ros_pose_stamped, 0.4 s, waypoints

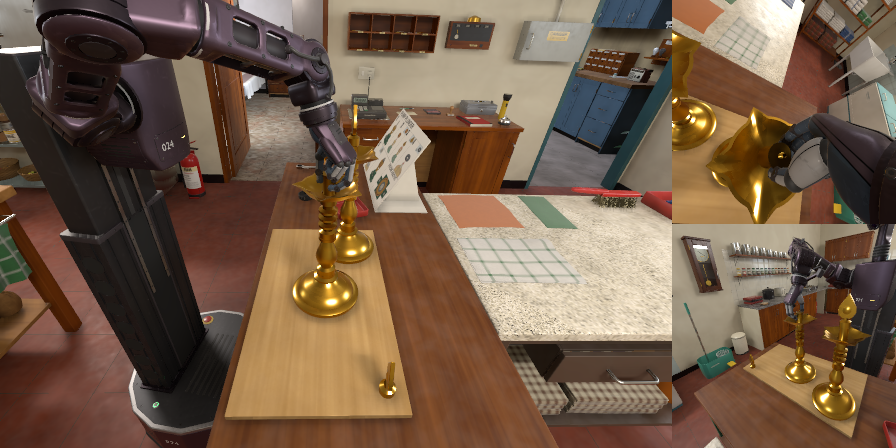R 506 -125 1135, -30 6 -95, 93 -19 -31, 18, tips 13 24 104, 19 58 105, 4 50 103, -9 36 47, -18 36 43. Base. Camera 591 -657 1395, -10 83 -55, 99 15 3
pose: {position: {x: 0.5059, y: -0.1248, z: 1.1350}, orientation: {x: -0.765, y: -0.625, z: 0.099, w: 0.120}}
gripper: {position: 0.0176}
thumb: {thumb_x: 0.0132, thumb_y: 0.0238, thumb_z: 0.1038}
index: {index_x: 0.0194, index_y: 0.0580, index_z: 0.1051}
middle: {middle_x: 0.0042, middle_y: 0.0500, middle_z: 0.1031}
ring: {ring_x: -0.0089, ring_y: 0.0358, ring_z: 0.0470}
little: {little_x: -0.0184, little_y: 0.0355, little_z: 0.0428}
base: {forward: 0.0000, left: 0.0000, turn_left: 0.000}

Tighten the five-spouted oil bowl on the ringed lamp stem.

pose: {position: {x: 0.5070, y: -0.1229, z: 1.1356}, orientation: {x: -0.846, y: -0.509, z: 0.082, w: 0.134}}
gripper: {position: 0.0000}
thumb: {thumb_x: 0.0242, thumb_y: 0.0468, thumb_z: 0.0948}
index: {index_x: 0.0174, index_y: 0.0426, index_z: 0.1001}
middle: {middle_x: 0.0052, middle_y: 0.0470, middle_z: 0.1011}
ring: {ring_x: -0.0090, ring_y: 0.0359, ring_z: 0.0468}
little: {little_x: -0.0181, little_y: 0.0356, little_z: 0.0429}
base: {forward: -0.0001, left: 0.0003, turn_left: 0.000}
